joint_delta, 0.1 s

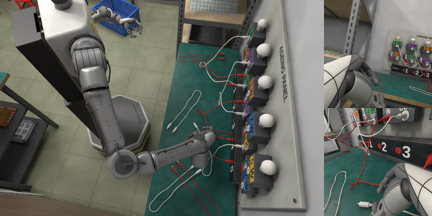R joints -12 67 -5 92 118 -43 -14, 456 -511 845, -1 67 -75, 100 1 0, 11, tips 17 31 122, 18 70 123, 7 47 80, -11 43 71. L joints -31 21 4 140 83 -48 -7, 360 186 940, 17 -84 -52, -90 8 -42, 11, tips 17 -32 122, 18 -70 124, 7 -47 80, -11 -44 71. Torso joints 797. Base. Camera 142 -787 1868, 15 42 -90, 92 -38 -2

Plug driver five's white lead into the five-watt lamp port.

R500498493509492510506501t500500500i500500500m500500500r500500500 L500500500500500500500501t500500500i500500499m500500500r500500500 B500500500
